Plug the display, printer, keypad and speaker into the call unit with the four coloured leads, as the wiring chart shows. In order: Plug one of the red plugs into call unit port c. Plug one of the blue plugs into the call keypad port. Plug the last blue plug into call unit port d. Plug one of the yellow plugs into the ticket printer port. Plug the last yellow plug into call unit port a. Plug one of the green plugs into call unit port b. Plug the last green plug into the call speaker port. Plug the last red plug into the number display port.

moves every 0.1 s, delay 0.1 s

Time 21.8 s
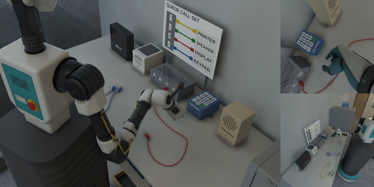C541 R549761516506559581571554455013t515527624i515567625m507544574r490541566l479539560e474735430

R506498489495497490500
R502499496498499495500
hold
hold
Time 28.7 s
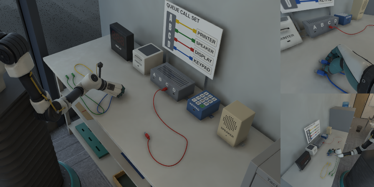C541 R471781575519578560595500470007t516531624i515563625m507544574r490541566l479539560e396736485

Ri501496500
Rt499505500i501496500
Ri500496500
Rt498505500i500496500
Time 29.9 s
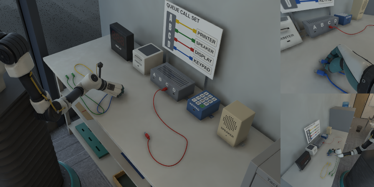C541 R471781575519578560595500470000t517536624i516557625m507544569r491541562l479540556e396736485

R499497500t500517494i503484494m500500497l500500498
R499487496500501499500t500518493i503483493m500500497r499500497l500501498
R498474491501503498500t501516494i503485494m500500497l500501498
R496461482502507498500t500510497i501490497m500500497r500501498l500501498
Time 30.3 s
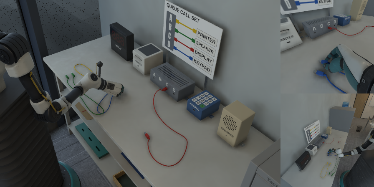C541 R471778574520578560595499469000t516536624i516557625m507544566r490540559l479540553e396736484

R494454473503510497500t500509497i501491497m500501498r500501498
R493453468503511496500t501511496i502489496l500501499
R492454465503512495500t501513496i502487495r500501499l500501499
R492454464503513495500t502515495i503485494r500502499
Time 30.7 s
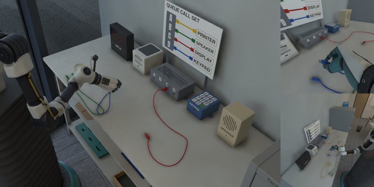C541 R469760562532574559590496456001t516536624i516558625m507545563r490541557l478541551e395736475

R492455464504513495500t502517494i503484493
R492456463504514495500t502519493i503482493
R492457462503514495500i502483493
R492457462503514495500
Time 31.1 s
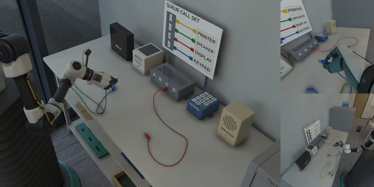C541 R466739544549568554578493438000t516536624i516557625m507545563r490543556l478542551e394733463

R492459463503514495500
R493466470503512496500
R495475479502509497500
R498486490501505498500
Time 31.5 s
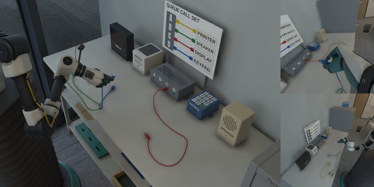C541 R464726531561563549567492426000t516536624i516557625m507545563r490543556l478542551e396732458

R499495497t502516495i503485495m500500499
Rt502510497i502491497
Rt501508498i501492498
hold
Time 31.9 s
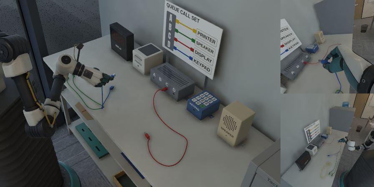C541 R464724529563562547565492424000t516536624i517558626m507545562r490543556l478542551e397731457

hold
R499499502
hold
R498499502
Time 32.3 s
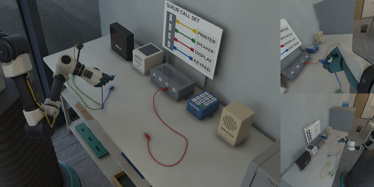C541 R464724529563562547565492424001t516535625i516558626m507545562r490543556l478542551e396731457

hold
R499499502
hold
hold
hold
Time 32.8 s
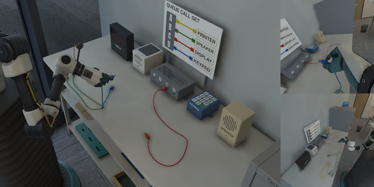C541 R464724530563562547565492424001t516535625i516558626m507545562r490543556l478542551e396731458

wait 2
B500499500
B499496500
B497492499
B496488499
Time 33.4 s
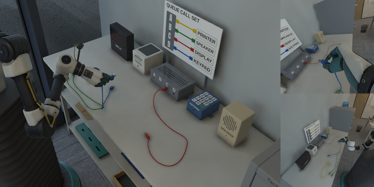C541 R464724529563562547565492424001t516535625i516558626m507545562r490543556l478542551e397731458

B495484499
B493479499
B492475499
B491472498
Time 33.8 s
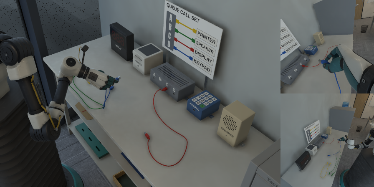C541 R471724524563562547565492424001t516535625i516558626m507545562r490543556l478542551e403731453

B490470498
B489466498
B488464498
B487461498
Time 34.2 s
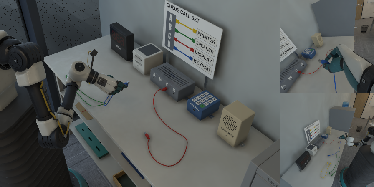C541 R483724514563562546564492424001t516535625i516558626m507545562r490543556l478542551e413731444

B487459498
B487457497
B486457497
B486457497
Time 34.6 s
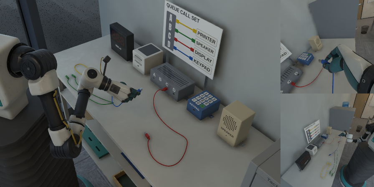C541 R498724501563562546564492423001t516535625i516558626m507545562r490543556l478542551e428731432

B486456498
B486456498
B485456497
B486458497
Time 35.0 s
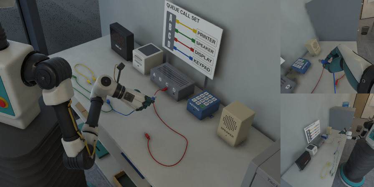C541 R514724487564562546563492423001t516535625i516558626m507545562r490543556l478542551e443731419

B487458498
B487460498
B488463497
B489466498
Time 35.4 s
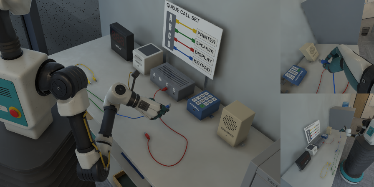C541 R529724474564562545563492422001t516535625i516558626m507545562r490543556l478542551e457731406

B490468498
B491472498
B492475498
B493479499
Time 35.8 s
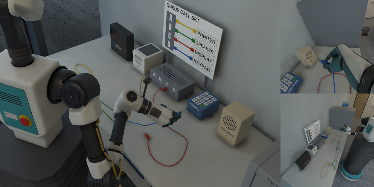C541 R540724464564562545562492422001t516535625i516558626m507545562r490543556l478542551e468732397

B494483499
B496487499
B497491500
B498495500
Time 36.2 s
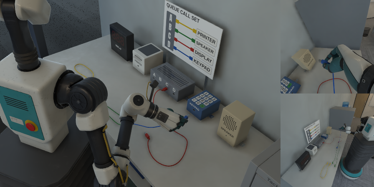C541 R545724459565562545562492422001t516535625i516558626m507545562r490543556l478542551e474732391

hold
hold
hold
hold
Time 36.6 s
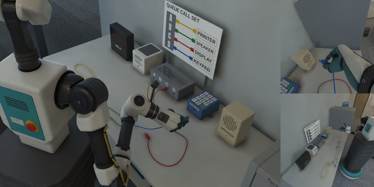C541 R546724459565562545562492422001t516535625i516558626m507545562r490543556l478542551e475732390

hold
R501503509501496505500t502509497i502490496
R503507518502492510500
R504511525503489515500t502510497i502490496
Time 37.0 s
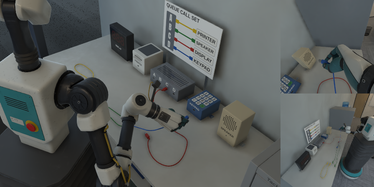C541 R546726461560564548565496424001t517535625i516557625m507545562r490543556l478542551e476731390

R504514529504488519500t501513496i502488496
R503515529505489520500t500515495i502487495
R501515528506490520500t500516494i502485494
R500516526508491520500t501518494i503482493
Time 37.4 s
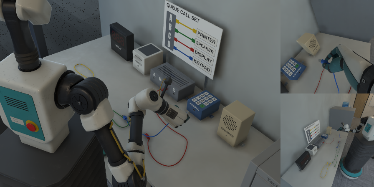C541 R547732473533573560574519436001t517536624i516557625m507545562r490543556l478542551e490727391

R499517526509493520500t502520493i504481492
R499519526510495522500
R499521528512496524500i501480491
R500523528514499526500t503518493i497479490
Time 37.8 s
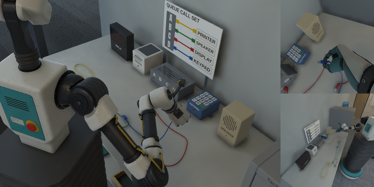C541 R547740484505570572569549447000t515537624i524557626m507545562r490543556l478542551e507715387

R501524528515502526500
R502524527516504525500t507518493i501480491
R504525527517506524500
R507526525517508522500
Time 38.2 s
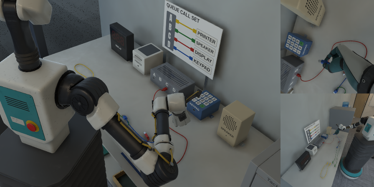C541 R547750496486550586543581460000t517536624i517557625m507545562r490543556l478542551e515709389

R509527525517510522500
R512528525517513521500t501520493i503481492
R515529525516514520500
R519532526515515519500
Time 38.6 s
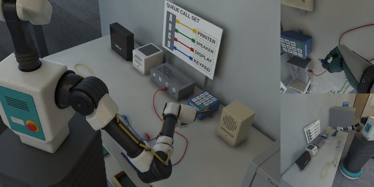C541 R552762509490520598506598481000t518536625i522557625m507545562r490543556l478542551e510718399

R523532526514515517500i498480491
R521527521510511511500
R516518514505506505500t506519492i497479490
R508509507i501480491
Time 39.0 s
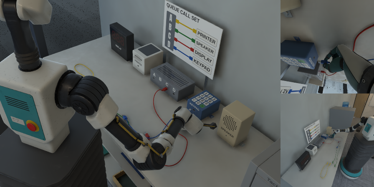C541 R562773518504504600487599497000t516536625i519557625m507545562r490543556l478542551e508722414

R502502503500501500500t506517494i500483493
Rt503510497i497489496
Rt501509497i500492497
Rt499509497
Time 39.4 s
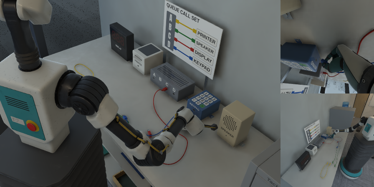C541 R563774518504503600486599497001t520536625i516557625m507545562r490543556l478542551e508722416

hold
R499499499
R499498498
hold
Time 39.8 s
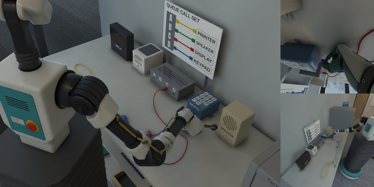C541 R563774518504504600486599497001t519536624i516558625m507545562r490543556l478542551e508722415

hold
Rt499508498
hold
R500498501500501497500
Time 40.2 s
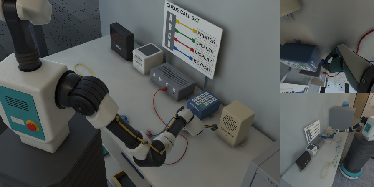C541 R563774518504504600486599497001t518535625i516558625m507545562r490543556l478542551e508722415

R501497503499502492500
R501497503499502491500i501492498m500500501
R500497502500501494500t499508498
Rr499500501l500500501
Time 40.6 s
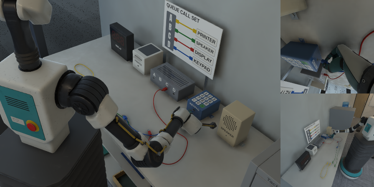C541 R564773519507504600496600496001t517536625i516558626m507545563r490543556l478542551e505724415

hold
Rt500507498
Rt501507498m499500501
R499499500i501492497
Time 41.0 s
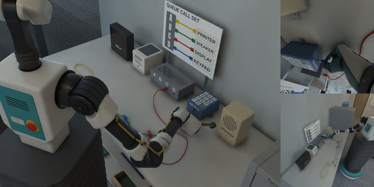C541 R564773519507504600497600496001t516535625i516558626m507545563r489543557l478542552e505724415

R499500499
R500501500
R501500501
R501498502
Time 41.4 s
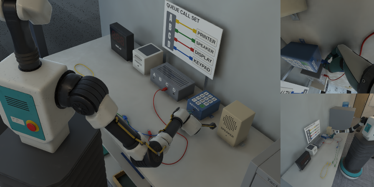C541 R564774519507504600497600497001t517535625i516558625m506545564r489543557l478542552e505724416

R501498502
R502498502
R503498502
R503498503
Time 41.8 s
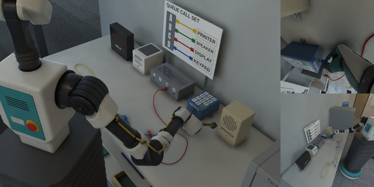C541 R565774520507504600497600497001t517535625i516558625m506545564r489543557l478542552e506724417

R503498504
R503498503t501508497
Rt502510497i502490497
Rt502511496i502489496m500500499
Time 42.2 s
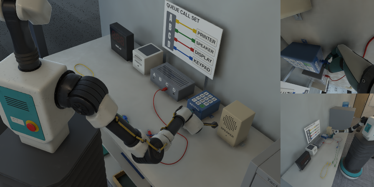C541 R566774520507504600496600496001t515536624i516558625m506545564r489543557l478542552e506723419

Rt503512496i502487495r500500499l501500499
Rt503514496i502485495
R501497503t504522491i504477490l501500500
R503495505500501501500t505530486i506470484
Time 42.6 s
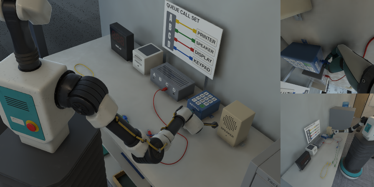C541 R566774520507504600496600496000t515536624i516558625m506545563r490543556l478542551e506723419

R504494506t505530486
R504493506501500501500t505530486i506469483
R505493506501500501500i506469484
R506493507l500500499
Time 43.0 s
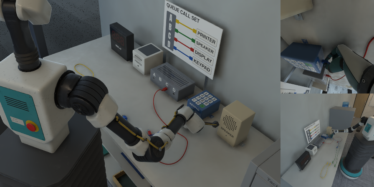C541 R567774521507504600494600496000t515537624i516558625m506545563r490543556l478542551e507723421

R507493508
R508493509
R509493510t505530486
R508493510
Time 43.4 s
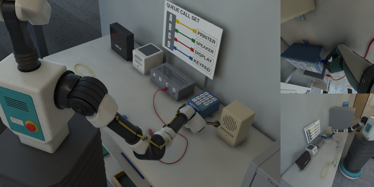C541 R568774522507505600493600496000t514538624i516558626m506545563r490543556l478542551e508722422

R508492509
hold
hold
hold
R501496504t504515495i503483494
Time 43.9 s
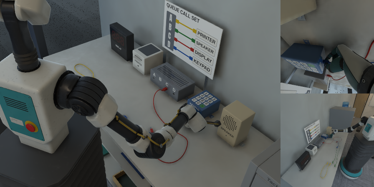C541 R569774522507505600493600496000t511539623i516559626m506545563r490543556l478542551e509721424

R496499500t501500500i500499500
R495499499t500498500i500502500
R495499499t499497500i499504500
Rt500492499i499508499m500500502r500499502l500499501
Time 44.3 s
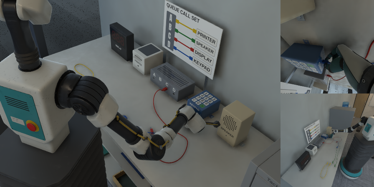C541 R569774522507504600494600497001t512537624i516560626m506545563r490543556l478542551e508722422

Rt501490500m500500504r501497503l501497503
Rt503492500i500504499m500499504r500498506l500499504
Rt502496501m500499507r500499504l501499503
R499499498t502500501m500500505r500500503l501500506
